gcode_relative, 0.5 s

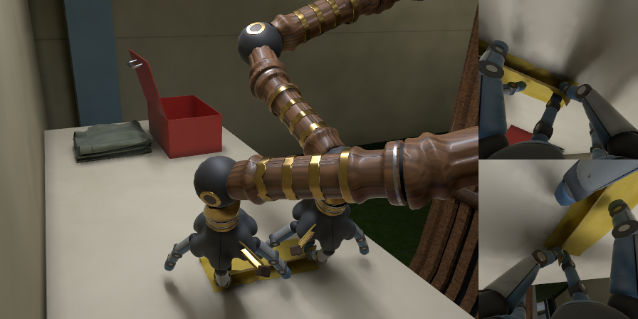R 482 -50 33, -13 -39 -91, -29 -87 41, 0, tips 0 -2 179, 123 0 174, 3 12 184, -123 0 174. L 688 -62 40, -20 -35 -91, 45 79 -41, 0, tips 0 17 183, 123 0 174, -1 -1 180, -121 0 174. Base. Camera 965 577 575, -39 -84 -38, -91 42 2

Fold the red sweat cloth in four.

T1 G91 G1 X1.6 Y22.2 Z8.6 A0.0 B0.0 C0.0 S31.8
T1 M100 (thumb) 0.0 -16.9 2.1
T1 M100 (index) 14.3 0.0 -11.0
T1 M100 (middle) 0.1 20.9 3.9
T1 M100 (ring) -11.4 0.0 -8.9
T2 G91 G1 X2.2 Y22.4 Z8.9 A-0.1 B0.0 C0.2 S31.7
T2 M100 (thumb) 0.0 15.0 2.2
T2 M100 (index) 13.8 0.0 -10.4
T2 M100 (middle) 0.3 -22.3 3.6
T2 M100 (ring) -12.8 0.0 -9.6
